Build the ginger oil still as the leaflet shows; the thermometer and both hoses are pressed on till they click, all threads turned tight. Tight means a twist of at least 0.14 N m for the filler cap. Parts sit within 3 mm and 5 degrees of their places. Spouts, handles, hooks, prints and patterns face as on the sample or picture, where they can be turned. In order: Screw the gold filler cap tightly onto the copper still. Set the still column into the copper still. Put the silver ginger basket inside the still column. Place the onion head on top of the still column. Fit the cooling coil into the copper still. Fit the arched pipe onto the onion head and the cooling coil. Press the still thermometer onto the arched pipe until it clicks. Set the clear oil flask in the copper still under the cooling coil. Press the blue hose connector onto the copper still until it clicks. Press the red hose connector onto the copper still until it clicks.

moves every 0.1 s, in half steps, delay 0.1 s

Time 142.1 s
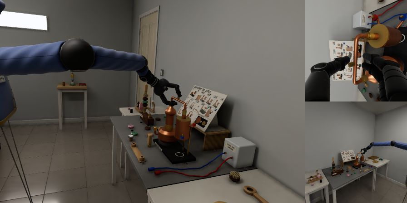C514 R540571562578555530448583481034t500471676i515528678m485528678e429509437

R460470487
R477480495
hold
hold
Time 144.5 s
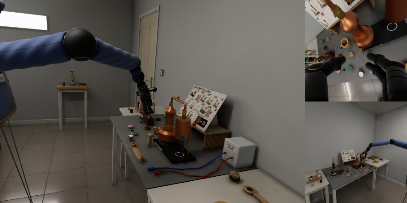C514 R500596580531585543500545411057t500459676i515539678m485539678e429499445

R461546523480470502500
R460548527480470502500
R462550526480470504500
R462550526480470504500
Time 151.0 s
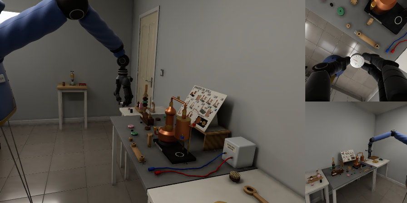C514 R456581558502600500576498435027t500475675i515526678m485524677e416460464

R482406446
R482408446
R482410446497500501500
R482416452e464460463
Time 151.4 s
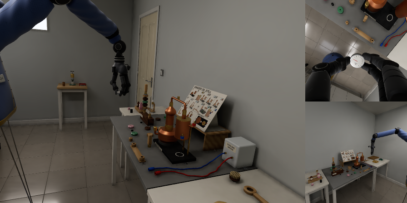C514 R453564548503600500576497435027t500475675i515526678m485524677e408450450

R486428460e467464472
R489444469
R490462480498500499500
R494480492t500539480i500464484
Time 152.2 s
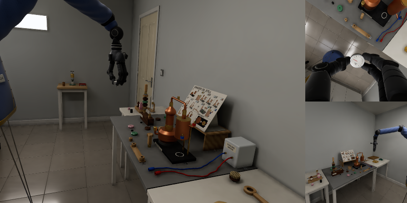C514 R450547537503600499576497435027t500475675i515526678m485524677e399441441

B505500500
B511500500
B516500500
B521500500
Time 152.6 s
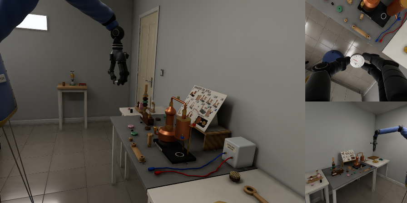C514 R453546538503600499576497435027t500475675i515526678m485524677e401441442

B527500500
B532500500
B536500500
B539500500
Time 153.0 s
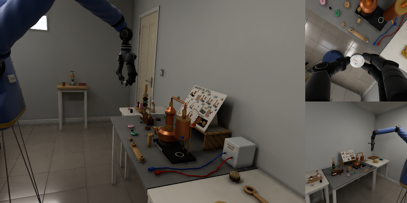C514 R465547542503600499576497435027t500475675i515526678m485524677e412441446

B543500500
B546500500
B548500500
B550500500
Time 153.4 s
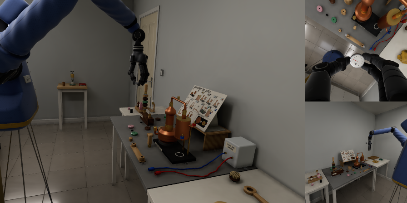C514 R480547547503600499576497435027t500475675i515526678m485524677e429441452

B551500500
B551500500
B552499500
B551499500
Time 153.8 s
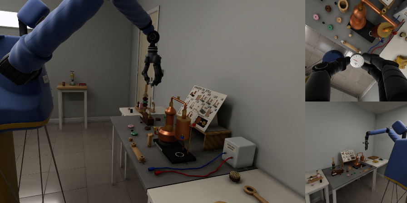C514 R503547556503600498576497435027t500475675i515526678m485524677e449441459

B549500500
B547500500
B545500500
B542500500
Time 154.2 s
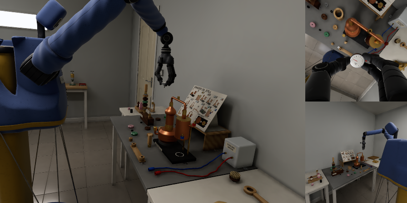C514 R523547563503600498576497435027t500475675i515526678m485524677e469441466

B538500500
B534500500
B529500500
Ri500464483 B524500500
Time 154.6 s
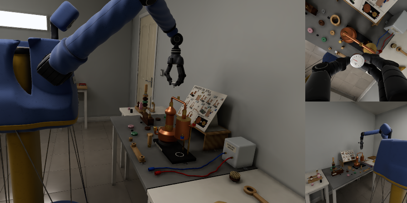C514 R538547568503600498576497435027t500475675i515526678m485524677e485441472

B519500500
B514500500
B508500500
hold
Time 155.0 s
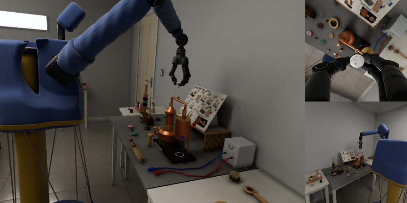C514 R545547571503600498576497435027t500475675i515526678m485524677e493441474

hold
R493508502
R494522504
R497530503
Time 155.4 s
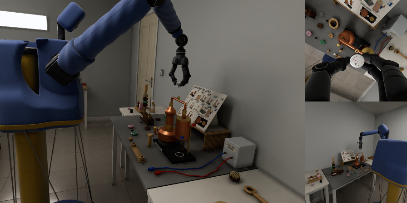C514 R544548571503600498576497435027t500475675i515526678m485524677e494441475

R497524503
R497512501
R496502501
hold
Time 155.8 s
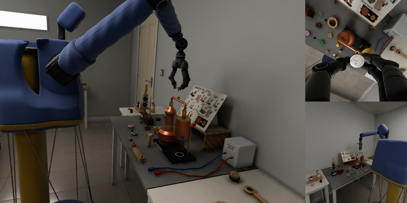C514 R545553571503600498576497435027t500475675i515526678m485524677e496444475

hold
hold
hold
hold
R499512504
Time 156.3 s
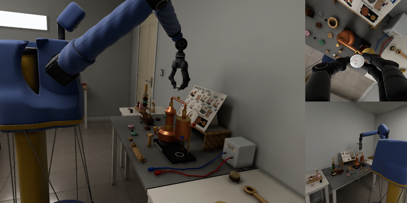C514 R544553571503600498576497435027t500475675i515526678m485524677e496444474

R503526505
R505532504
R505530504500502500500
R501522503
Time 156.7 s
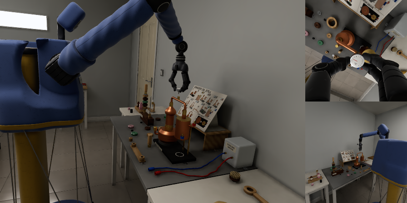C514 R546558571503600498576497435027t500475675i515526678m485524677e498446475

R497514501
R495510503
R495508503
R497508503
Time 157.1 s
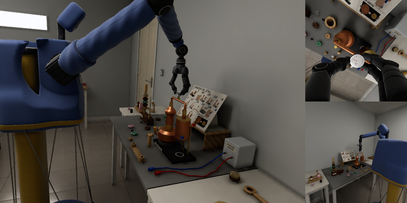C514 R546562572503600498575497434027t500475675i515526678m485524677e500449476

R497510501t500538481i500463483m500466485
R497512501
R497510501
R497512501
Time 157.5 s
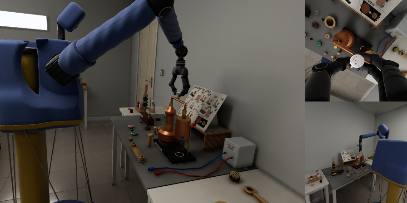C514 R546564572503600498575497434027t500475675i515526677m485524677e501450476

R497514501
R499516502
R499520502e506508506
R497522501t500540478i500466485
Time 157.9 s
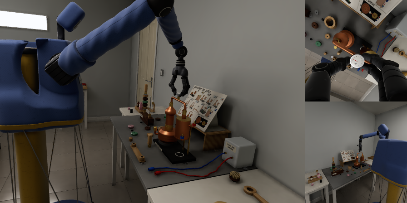C514 R546564572503600498575496434027t500475675i515526677m485524677e501450476

R497516501
hold
hold
R498512499
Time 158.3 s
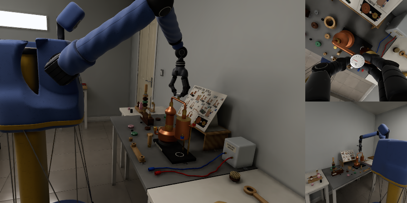C514 R546565572504600499575496434027t500476675i515526677m485524677e501450476

R498506499
R497502501
R497498501t500531485i500473490m500474490
Rt500511496i500490497m500491497
R496498501t500499500i500501500m500501500
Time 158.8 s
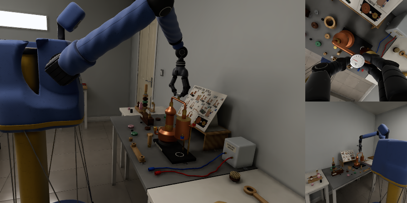C514 R546565572503600498575497434027t500475675i515526678m485524677e501450476

Rt500498500i500502500m500502500
Rt500497500i500503500m500502500
Rt500497500i500503500m500503500
Rt500497500m500503500
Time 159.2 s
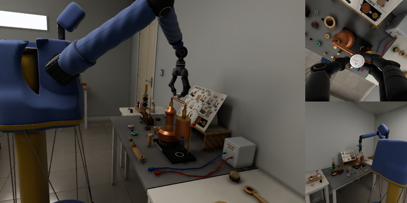C514 R546565572503600498575497434033t500472675i515529678m485527678e501450476

Rt500499500
R496494501t500497501i500504500m500505500
R496486501t500491501i500508500m500509500
R497474501t500491501
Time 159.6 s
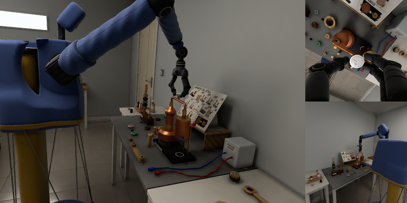C514 R546565572503600498575497434039t500469675i515532678m485531678e501450476

R497460503t500493501i500505500m500506500
R495452503
R493454502t500498500
R495462503
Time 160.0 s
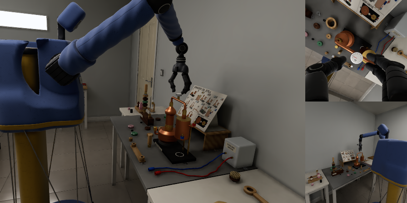C514 R546558572503600499575497434056t500460677i515539678m485539678e498446475

R497478503t500499500
hold
hold
R497498501
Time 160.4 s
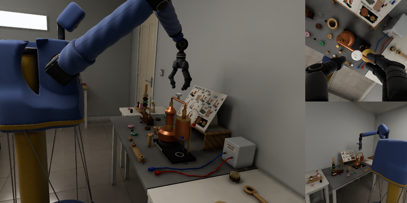C514 R546553572503600499575497434057t500459676i515539678m485539678e497444476

R497494503t500504500i500496500m500496500
R496482513501498498500t500505500i500495500
R493472529503498497500t500501500i500499500m500499500
R491480554508498494500t500510498i500492499m500493499
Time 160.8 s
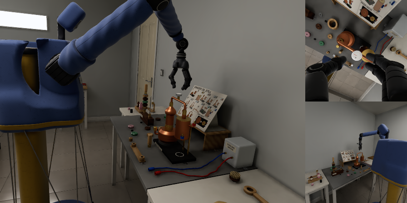C514 R546552573503600499576497435052t500462677i515536678m485537678e497444476

R493500575513496492500t500501500i500499500m500498500e513512517
R493524588516494490500t500508498i500493499m500494499e522524522
R493542594518494491500t500497501i500502501m500501501e532536523
R492552596520494492500e536544524
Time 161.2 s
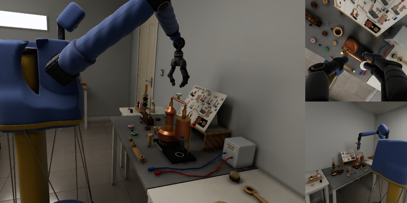C514 R545552588509599507577498437043t500467676i515532678m485533677e498445481

R490554596520494490500i500503500
R490552596520494490500m500501500
R490550596520494490500
R490552596518496489500
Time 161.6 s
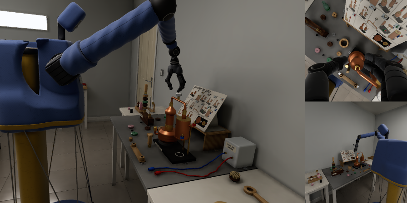C514 R544564608514597520580500440047t500465677i515534678m485534678e505453489

R490554596518496489500
R492554596520494490500e531550541
R492554596520494490500
R490552596521494488500
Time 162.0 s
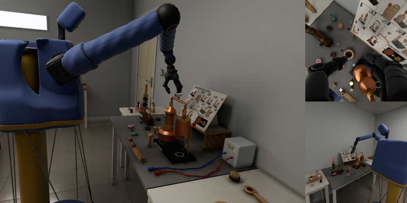C514 R543575629520593532582502443047t500464677i515534678m485534678e512462499

R490554596521494488500
R493552594520494490500
R492554596518494489500
R492554596518494489500e520562557
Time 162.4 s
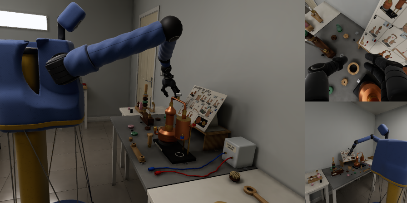C514 R542586648525587543585502447047t500464677i515534678m485534678e517474510

R492554596520494490500
R492552596520496490500
R493554594520496490500
R492554596519494487500
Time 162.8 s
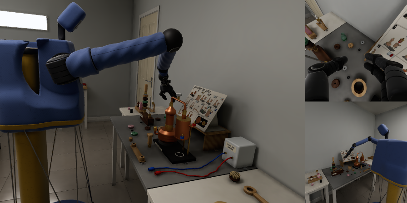C514 R542597669528579555587503451047t500464677i515534678m485534678e521487524

R495554595519494487500
R495554595520494490500e505582563
R493556594520494490500
R493554594518494489500
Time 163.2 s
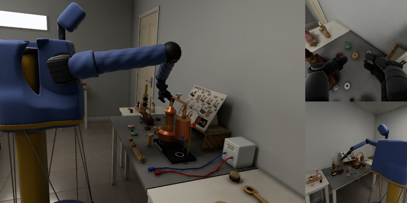C514 R541610692531567567590502456047t500464677i515534678m485534678e522502537

R493556594518496489500
R493560592518496489500
R494568584518496489500
R495570568516496490500
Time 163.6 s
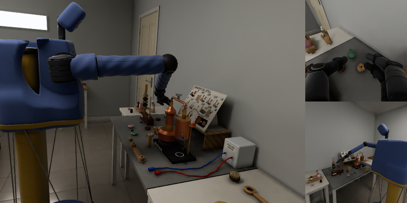C514 R540621710533558575591501459047t500464677i515534678m485534678e520519552

R496568551513496494500
R498554531508498494500
R497538516
R498522508
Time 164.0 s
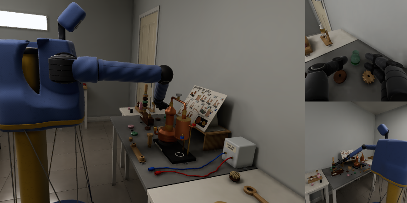C514 R539635724533549581592500462047t500464677i515534678m485534678e516535561

hold
hold
R500498500
hold
hold
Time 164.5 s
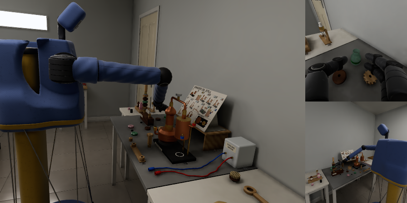C514 R539639726534548581592500462047t500464677i515534678m485534678e515537563

R502510513502500501500
R508522526
R514532540
R520536549501500498500
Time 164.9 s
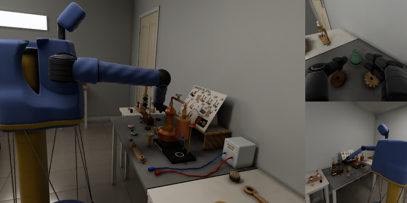C514 R541643729533547582592500462047t500464677i515534678m485534678e514541565

R518534550
R515526545
R512518535
R508514526
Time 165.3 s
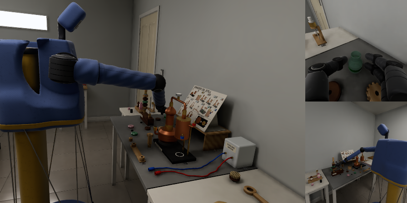C514 R545650740533547582593500462047t500464677i515534678m485534678e507549575

R504506514
hold
hold
Rt500504500i500496500m500496500
Rt500511500i500489500m500489500
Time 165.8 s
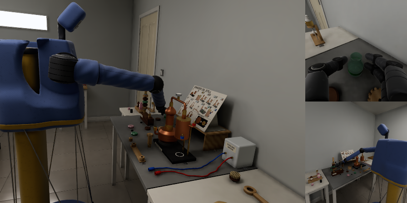C514 R546652742534547582593500462047t500464677i515534678m485534678e504553579

Rt500505499i500497500m500496499
Rt500512497i500492498m500491498
Rt500516494i500490497m500487496
Ri500490497
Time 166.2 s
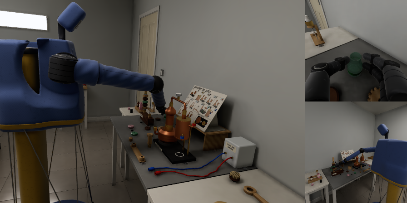C514 R546652742534547582592500462034t500472676i515527677m485529678e505553579

R498496499t500515496i500491498m500484496
R500486500t500515496i500491498m500483496
R500472500t500515495m500483495
R498462499t500517494i500490497m500482495
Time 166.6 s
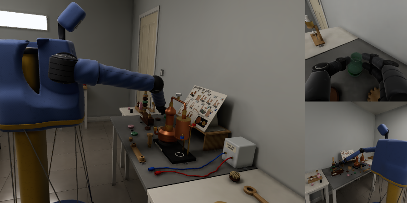C514 R546651742534547582592500462029t500474676i515523676m485528678e505552578

R496462499i500489497
R497474501
hold
R496498501
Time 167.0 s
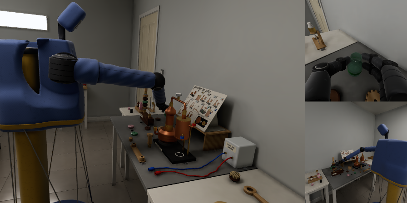C514 R547644742534547582592500462029t500474676i515523677m485528678e506547577

hold
R497494497
R496488486500502500500
R497478472500504500500
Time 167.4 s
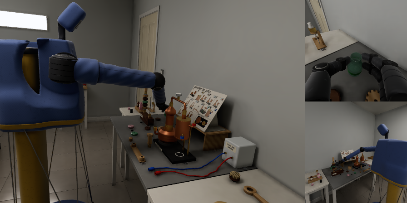C514 R546644742534547582592500462029t500474676i515522677m485528678e507547577

R498468453500506500500
R499460439500508500500
R498452428500510500500
R498446422500512500500
